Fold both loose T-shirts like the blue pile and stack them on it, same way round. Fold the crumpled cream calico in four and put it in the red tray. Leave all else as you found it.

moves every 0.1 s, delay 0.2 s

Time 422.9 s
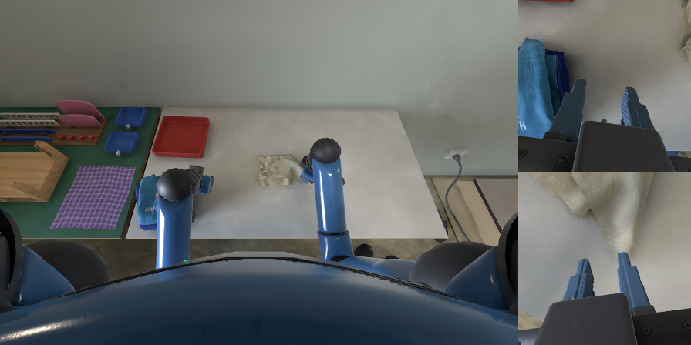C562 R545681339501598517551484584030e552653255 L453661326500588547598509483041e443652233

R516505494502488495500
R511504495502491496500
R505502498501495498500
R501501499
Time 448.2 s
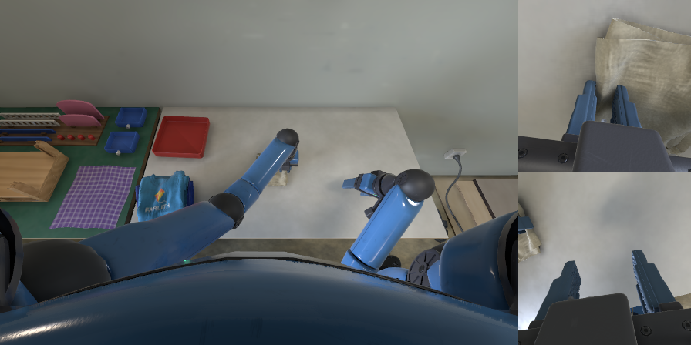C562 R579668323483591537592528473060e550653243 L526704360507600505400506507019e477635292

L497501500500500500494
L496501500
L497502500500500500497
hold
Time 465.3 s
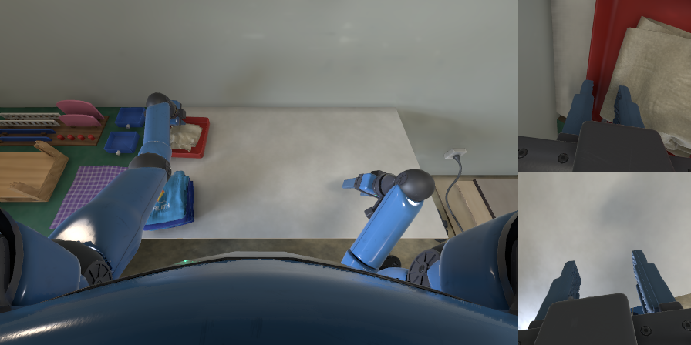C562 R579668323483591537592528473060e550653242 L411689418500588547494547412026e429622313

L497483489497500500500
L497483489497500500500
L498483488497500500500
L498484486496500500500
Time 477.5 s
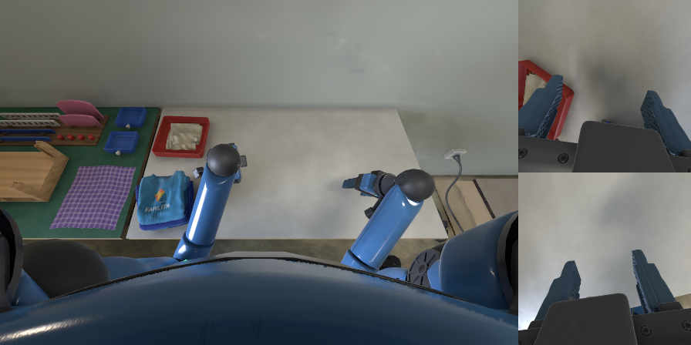C562 R579668323483591537592528473060e550653242 L480658338499589546515546412089e449653255

L509503490
hold
hold
hold
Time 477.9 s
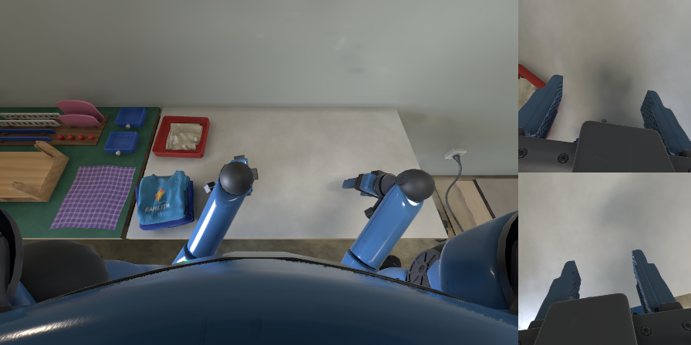C562 R579668323483591537592528473060e550653243 L486660331500588548517547413089e447653250

hold
hold
hold
hold
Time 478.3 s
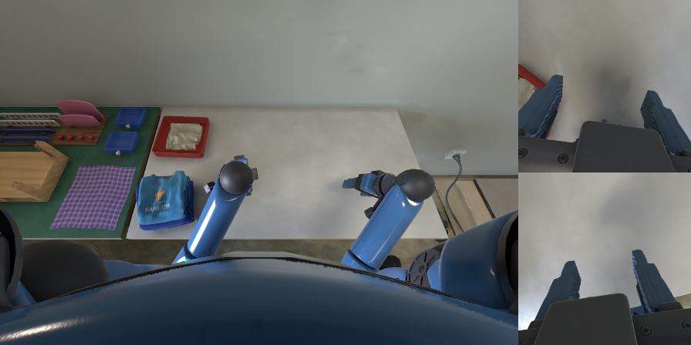C562 R579668323483591537592528473060e550653243 L486660331501588548517547413089e447653250

hold
hold
hold
hold
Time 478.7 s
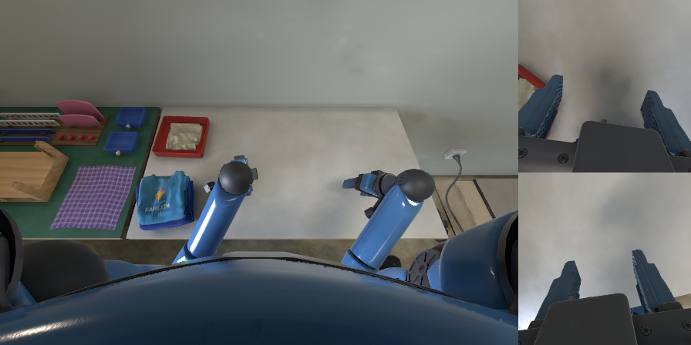C562 R579668323483591537592528473060e550653242 L486660331501588547517547413089e447653250

done
